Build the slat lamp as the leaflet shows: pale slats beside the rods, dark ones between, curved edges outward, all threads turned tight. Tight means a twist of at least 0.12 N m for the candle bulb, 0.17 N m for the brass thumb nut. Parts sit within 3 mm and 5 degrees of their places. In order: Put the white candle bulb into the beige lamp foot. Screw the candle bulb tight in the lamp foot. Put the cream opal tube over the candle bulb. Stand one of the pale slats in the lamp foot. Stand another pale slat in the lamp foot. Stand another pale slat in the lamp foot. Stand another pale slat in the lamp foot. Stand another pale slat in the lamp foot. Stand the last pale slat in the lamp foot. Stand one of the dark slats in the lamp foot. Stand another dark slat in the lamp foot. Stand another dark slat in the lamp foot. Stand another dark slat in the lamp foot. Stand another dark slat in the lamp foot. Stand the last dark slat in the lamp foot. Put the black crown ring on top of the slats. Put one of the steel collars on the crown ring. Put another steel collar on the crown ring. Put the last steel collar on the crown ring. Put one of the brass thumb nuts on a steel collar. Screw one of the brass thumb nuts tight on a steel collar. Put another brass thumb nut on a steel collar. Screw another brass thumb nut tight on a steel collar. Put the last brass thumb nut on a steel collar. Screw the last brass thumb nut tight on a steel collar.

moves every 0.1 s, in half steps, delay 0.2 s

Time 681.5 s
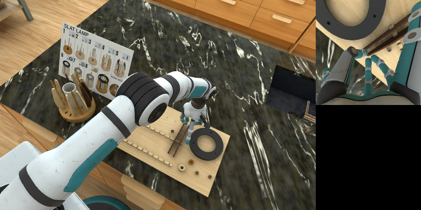C557 R552723372495600494411498546014t500485647i613464629m509512646r492512647l387463629e495601317

hold
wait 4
R499498498
R500498500
hold
hold
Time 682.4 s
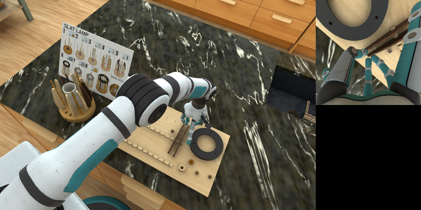C557 R551723373495600494412499547014t500485647i613464629m509512646r492512647l387463629e495601317

R498498496
hold
R496504491
R493516481501498497500
R491524478
R493524481
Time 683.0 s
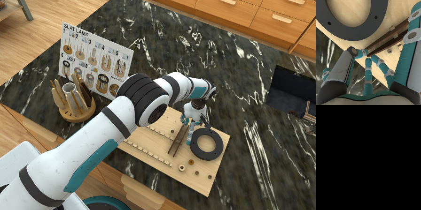C557 R551725371496600494411499546014t500485647i613464629m509512646r492512647l387463629e495601317

R496522488
R499520494
R499514498
R499508498
hold
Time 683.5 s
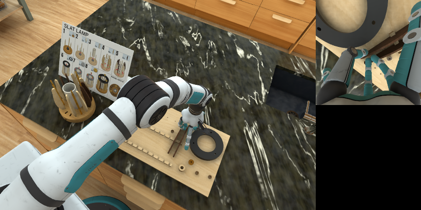C557 R550730369497600494411500546014t500485647i613464629m509512646r492512647l387463629e496602317

hold
Rt500502500m499498500r501498500
Rt500505500m497496500r503496500
hold
Rt500505500m497496500r503496500
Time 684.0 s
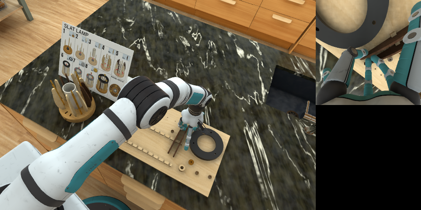C557 R550731369497600494411500546011t500487647i613464629m508511647r492511647l387463629e496603317

Rt500502500m496496500r504495500
Rt500501499i499500501m499499499r501499499l501501501
R500500500i498500502l502501502
R504500509l502501502
R509498518i498500502l502501502
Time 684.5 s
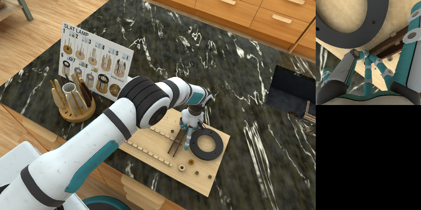C557 R550731369497600494411500546006t500489647i612464630m507509647r493508648l388464630e496604317

R511498521
R509500522
R512498523l501500501
R509500518
R504508509i500500499
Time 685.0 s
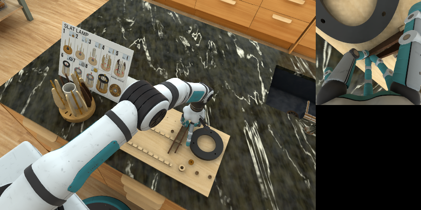C557 R553731375497600494411500546007t500489647i610464632m507509647r493509647l390465632e496610319

R500516500
Rl499500499
R499502498499500498500
R499494498
R498486496498500501500l501500500
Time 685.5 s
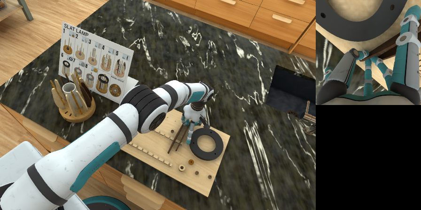C557 R553733377497600494411500546007t500489647i607465635m507509647r493509647l390464632e496614320

R500476496495500503500
R499468494493500504500
R496458491491500504500
R496448487487500506500
R494442483486500507500
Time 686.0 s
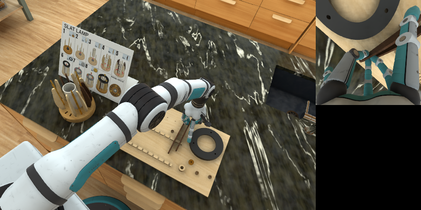C557 R553727376495599489411500546007t500489647i606465635m507509647r493509647l391465632e495612320

R489440479484500508500
R486440471484500508500
R485444470484500508500
R486454467485500510500
R485462470487500509500
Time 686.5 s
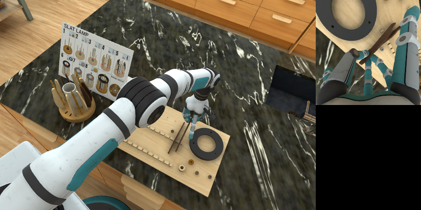C557 R550712370488596475411501546007t500489647i606465635m507509647r493509647l391465632e494605320

R489472474489500505500
R491482482
R495492489496500502500
hold
hold
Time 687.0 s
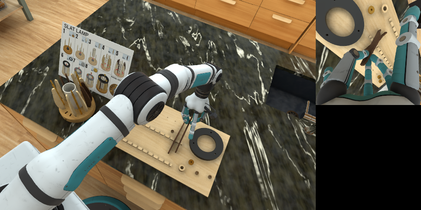C557 R547706364484593468411500546007t500489647i606465635m507509647r493509647l391465632e494601319

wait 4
R500500496
hold
hold
R498498496
hold
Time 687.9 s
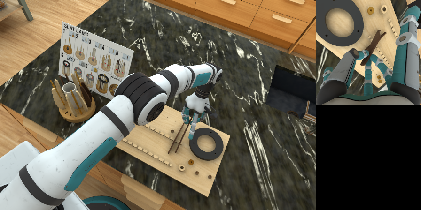C557 R547706364483593467411500546007t500489647i606465635m507509647r493509647l391465632e494602319

Rt500505497i503499497m497496497r503496497l501500501
Rt500506497i501500500m496496497r504495497l503501503
Ri499501501l504501504
Ri498501502l506502505
Ri497501502l506502505
Ri497501502l506502504
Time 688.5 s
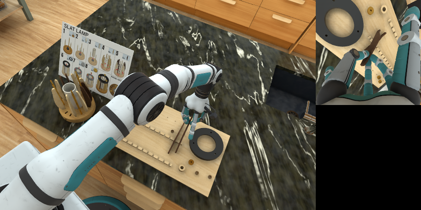C557 R547706364483593467411500546005t500490646i605466636m507509646r494508647l394466635e494602319

R498496496l506502504
R498470496504500498500
R501434497509500496500i503499498l505502503
R494416496516498492500
R483424493526498489500
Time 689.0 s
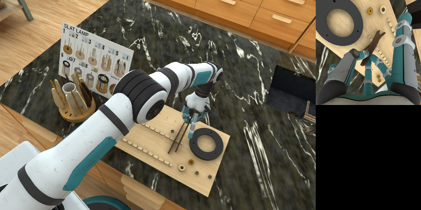C557 R547699365485594470411500546005t500490646i599468641m507509646r494508647l402468641e493595317

R475434495531498487500l503501501
R462448495535498485500
R446462496538498483500
R436474494540498482500
R430482495541498484500
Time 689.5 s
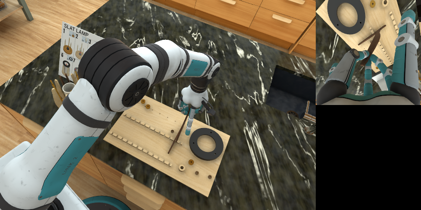C557 R539684365499600499410500544005t500490646i602467638m507509646r494508647l407470643e481564305

R424488496541498484500
R419490496541498484500
R407488493533496486500
R391486492524496490500
R377486497513494496500
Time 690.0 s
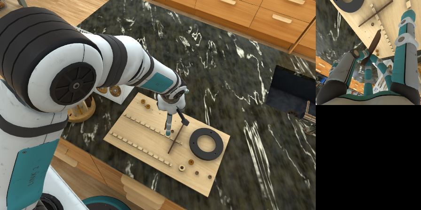C557 R518681365514593534409499541005t500490646i602467638m507509646r494508647l407470643e464547292

R374486498504494500500
R375484500501494502500
R377484499500494500500
R387484498500494500500
R401486498499494503500
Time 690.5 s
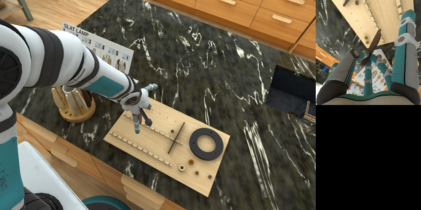C557 R485677366515590540407499537005t500490646i602467638m507509646r494508647l407470643e448539285

R410488498499494503500
R414494498
R416498497501496502500
R417500499501496502500
R417506499500496500500
